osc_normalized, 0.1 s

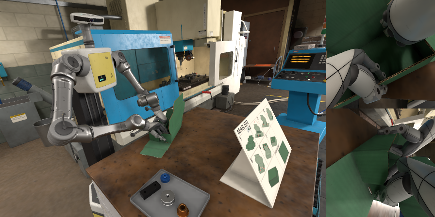R 566 -114 880, 69 -2 -72, 3 100 0, 0, tips 17 42 134, 25 56 135, 6 55 135, -11 55 130. L 471 6 869, -39 -2 -92, -92 -3 39, 0, tips 17 -37 132, 25 -52 134, 6 -55 134, -11 -55 129. Base. Camera 867 -887 1404, -33 87 -36, 94 32 -9

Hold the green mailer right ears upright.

[-0.002, 0.003, -0.003, 0.001, -0.076, -0.006, 1.00, 0.000, 0.000, 0.000, 0.000, 0.000, 0.000, 0.000, 0.000, 0.000, 0.000, 0.000, 0.000, 0.000, 0.000, 0.000, 0.000, 0.000, 0.000, 1.00, 0.000, 0.000, 0.000, 0.000, 0.000, 0.000, 0.000, 0.000, 0.000, 0.000, 0.000, 0.000, 0.000, 0.000, 0.000]
